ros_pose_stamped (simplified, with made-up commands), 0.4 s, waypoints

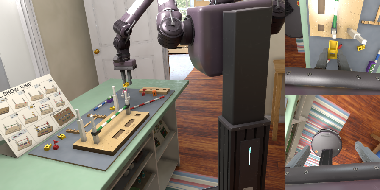R 420 -137 1099, 0 0 -100, 0 -100 0, 110. L 295 412 1020, 0 0 -100, 55 83 0, 21. Base. Camera -910 471 1379, 93 -10 -34, -15 -98 -11
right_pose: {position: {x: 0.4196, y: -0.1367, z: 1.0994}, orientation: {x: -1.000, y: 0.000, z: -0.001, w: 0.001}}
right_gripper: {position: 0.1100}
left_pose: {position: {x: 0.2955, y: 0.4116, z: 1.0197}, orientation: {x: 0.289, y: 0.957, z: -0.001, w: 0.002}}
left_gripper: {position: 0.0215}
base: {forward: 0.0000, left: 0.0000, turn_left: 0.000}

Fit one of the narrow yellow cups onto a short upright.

right_pose: {position: {x: 0.4201, y: -0.1359, z: 1.0992}, orientation: {x: -1.000, y: 0.000, z: -0.001, w: 0.000}}
left_pose: {position: {x: 0.2701, y: 0.4304, z: 1.0084}, orientation: {x: 0.289, y: 0.957, z: -0.001, w: 0.002}}
left_gripper: {position: 0.0116}
